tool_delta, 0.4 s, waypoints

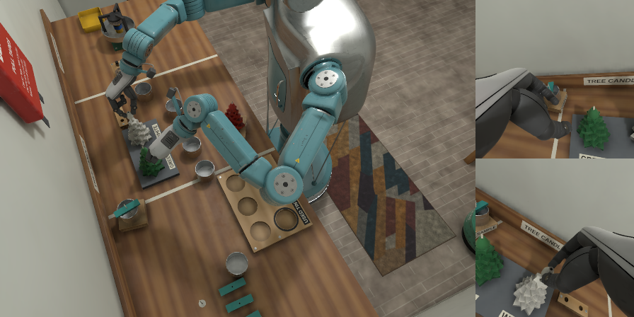R -350 854 645, 11 97 -23, -90 0 -43, 4, tips 15 33 124, 16 59 125, 7 45 63. L -235 833 488, -38 89 25, 55 0 83, 23, tips 16 -21 124, 15 -73 126, 6 -44 74. Base. Camera 1017, 0 87 49, 100 0 0

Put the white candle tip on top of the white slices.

R493500521500500500496t502509497i501492498m500499501 L500500500500500500499t500501500i500501500m500500500 B500500500
